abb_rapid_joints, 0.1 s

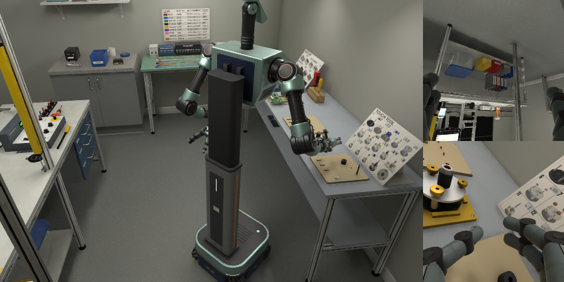R joints -32 33 99 32 -1 54, 445 -380 977, 91 9 -41, 31 -80 51, 24, tips 0 -21 145, 12 20 146, -12 20 147. L joints -41 7 102 1 -111 84, -28 298 882, -76 10 -65, -14 -99 0, 126, tips 0 75 145, 12 -74 147, -12 -74 147. Torso joints 920. Base. Camera -1155 -889 1964, 61 58 -54, 68 -73 -1
T_ROB_R: MoveAbsJ [-31.7,32.9,99.3,31.7,-0.6,54.3], vmax, fine, tool0;
T_ROB_R: g_MoveTo 23.9;
T_ROB_R: Set_thumb [0.0,-21.1,145.5];
T_ROB_R: Set_index [11.5,19.8,146.2];
T_ROB_R: Set_middle [-11.5,20.0,146.6];
T_ROB_L: MoveAbsJ [-40.7,7.4,102.4,1.5,-111.2,84.1], vmax, fine, tool0;
T_ROB_L: g_MoveTo 126.1;
T_ROB_L: Set_thumb [0.0,75.1,145.5];
T_ROB_L: Set_index [11.5,-74.1,146.5];
T_ROB_L: Set_middle [-11.5,-74.1,146.5];
Set_torso [920.3];
Set_base [0.0,0.0,0.0];

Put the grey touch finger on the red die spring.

T_ROB_R: MoveAbsJ [-34.0,35.6,97.4,34.3,4.2,54.6], vmax, fine, tool0;
T_ROB_R: Set_thumb [0.0,-21.2,145.4];
T_ROB_R: Set_index [11.5,19.9,146.1];
T_ROB_R: Set_middle [-11.5,20.1,146.5];
T_ROB_L: MoveAbsJ [-40.8,7.4,102.5,1.4,-111.1,84.1], vmax, fine, tool0;
Set_base [0.1,0.1,0.0];
